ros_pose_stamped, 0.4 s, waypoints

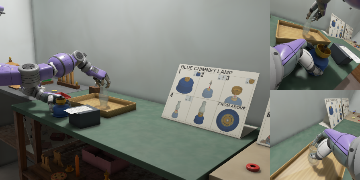R 788 -12 129, 29 41 -86, 82 -57 1, 30, tips 16 24 124, 24 68 126, 6 69 126, -10 43 56. L 543 -97 31, 27 -79 -55, -95 -33 0, 79, tips 15 1 125, 24 -93 125, 5 -94 125, -10 -43 56. Base. Camera 484 -1656 482, 28 93 -22, 96 -29 0
right_pose: {position: {x: 0.7878, y: -0.0123, z: 0.1292}, orientation: {x: -0.854, y: -0.450, z: -0.233, w: 0.119}}
right_gripper: {position: 0.0299}
right_thumb: {thumb_x: 0.0158, thumb_y: 0.0235, thumb_z: 0.1245}
right_index: {index_x: 0.0242, index_y: 0.0681, index_z: 0.1256}
right_middle: {middle_x: 0.0064, middle_y: 0.0687, middle_z: 0.1259}
right_ring: {ring_x: -0.0101, ring_y: 0.0430, ring_z: 0.0557}
left_pose: {position: {x: 0.5434, y: -0.0973, z: 0.0305}, orientation: {x: 0.716, y: -0.512, z: 0.388, w: 0.275}}
left_gripper: {position: 0.0791}
left_thumb: {thumb_x: 0.0154, thumb_y: 0.0006, thumb_z: 0.1246}
left_index: {index_x: 0.0238, index_y: -0.0931, index_z: 0.1255}
left_middle: {middle_x: 0.0052, middle_y: -0.0939, middle_z: 0.1253}
left_ring: {ring_x: -0.0101, ring_y: -0.0432, ring_z: 0.0561}
base: {forward: 0.0000, left: 0.0000, turn_left: 0.000}

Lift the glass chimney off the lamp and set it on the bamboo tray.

right_pose: {position: {x: 0.7880, y: -0.0124, z: 0.1284}, orientation: {x: -0.854, y: -0.450, z: -0.233, w: 0.119}}
right_gripper: {position: 0.0364}
right_thumb: {thumb_x: 0.0157, thumb_y: 0.0200, thumb_z: 0.1246}
right_index: {index_x: 0.0243, index_y: 0.0717, index_z: 0.1256}
right_middle: {middle_x: 0.0064, middle_y: 0.0725, middle_z: 0.1260}
right_ring: {ring_x: -0.0100, ring_y: 0.0430, ring_z: 0.0556}
left_pose: {position: {x: 0.5434, y: -0.0971, z: 0.0305}, orientation: {x: 0.716, y: -0.511, z: 0.387, w: 0.275}}
left_gripper: {position: 0.0643}
left_thumb: {thumb_x: 0.0171, thumb_y: -0.0361, thumb_z: 0.1217}
left_index: {index_x: 0.0227, index_y: -0.0736, index_z: 0.1254}
left_middle: {middle_x: 0.0044, middle_y: -0.0769, middle_z: 0.1242}
left_ring: {ring_x: -0.0101, ring_y: -0.0433, ring_z: 0.0561}
base: {forward: -0.0001, left: -0.0001, turn_left: 0.000}
